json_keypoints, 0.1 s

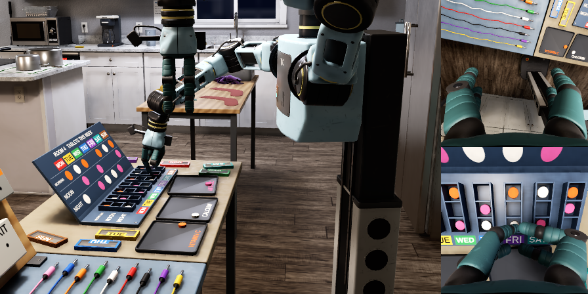R 488 -347 60, 20 -4 -98, -18 -98 0, 0, tips 1 1 133, 19 13 106, -19 13 105, -19 -13 105. L 357 311 400, 0 0 -100, 0 -100 0, 112, tips 19 66 131, 19 -66 131, -19 -66 131, -19 66 131. Base. Camera 318 1277 572, -3 -96 -26, -100 4 -1
{"right": {"points": [463.2, -342.0, 177.2, 489.5, -337.0, 59.8, 485.9, -356.7, 59.9], "thumb": [1.1, 0.7, 132.7], "index": [18.6, 13.1, 105.8], "middle": [-18.6, 12.7, 105.3], "ring": [-18.6, -12.7, 105.3]}, "left": {"points": [357.5, 311.3, 520.4, 357.4, 245.4, 400.4, 357.3, 377.1, 400.3], "thumb": [18.6, 66.1, 131.0], "index": [18.6, -66.1, 131.0], "middle": [-18.6, -66.1, 131.0], "ring": [-18.6, 66.1, 131.0]}, "base": [0.0, 0.0, 0.000]}

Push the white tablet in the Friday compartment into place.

{"right": {"points": [459.7, -341.5, 175.1, 485.1, -336.2, 57.5, 481.6, -355.9, 57.6], "thumb": [0.9, 0.2, 132.1], "index": [18.6, 12.9, 105.8], "middle": [-18.6, 12.8, 105.7], "ring": [-18.6, -12.8, 105.2]}, "left": {"points": [358.1, 311.6, 520.0, 358.0, 245.5, 400.1, 357.9, 377.2, 399.9]}}
